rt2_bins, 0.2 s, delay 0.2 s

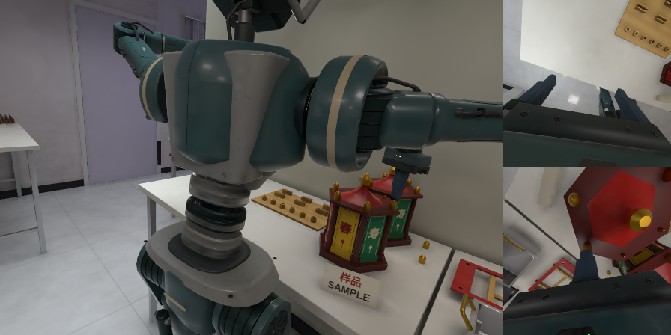R 402 -280 234, 1 0 -100, 63 78 0, 0. L 379 388 380, 1 -1 -100, 0 -100 1, 110. Base. Camera -395 -333 463, 80 54 -27, 58 -81 9

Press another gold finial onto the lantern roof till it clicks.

0 128 128 122 128 128 128 255 128 128 128 128 128 128 0 128 128 128
